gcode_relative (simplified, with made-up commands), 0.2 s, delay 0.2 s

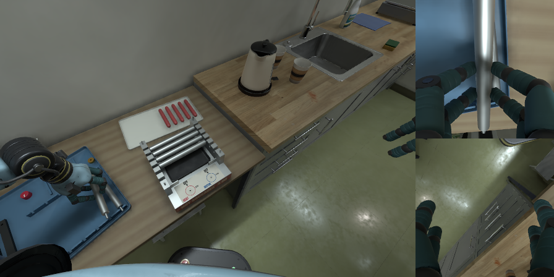R 327 -387 1072, 0 0 -100, 21 98 0, 112, tips 19 -66 131, 19 66 131, -19 66 131, -19 -66 131. L 295 367 806, 8 -8 -99, 66 -74 11, 12, tips 19 13 130, 19 -16 130, -19 -16 130, -19 13 130. Base. Camera 123 6 1347, 59 5 -81, 8 -100 0

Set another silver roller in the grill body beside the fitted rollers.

T1 G91 G1 X0.3 Y0.0 Z-0.1
T2 G91 G1 X14.7 Y-34.4 Z27.8 A7.3 B3.1 C-13.3 S0.4
